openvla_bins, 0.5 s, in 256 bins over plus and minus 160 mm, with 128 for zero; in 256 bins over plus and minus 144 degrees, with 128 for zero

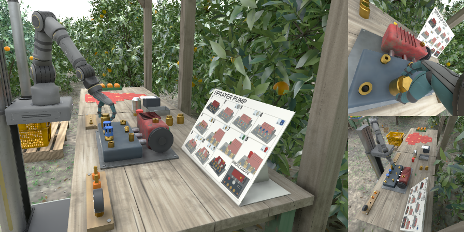R -314 3 1066, -12 94 31, 94 21 -27, 43, tips 7 10 104, 22 63 105, 8 68 106. Base. Camera 412, 3 -96 -27

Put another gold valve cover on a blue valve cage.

168 85 159 128 124 126 189 131 125 128 127 134 128 127 130 127 128 128 128
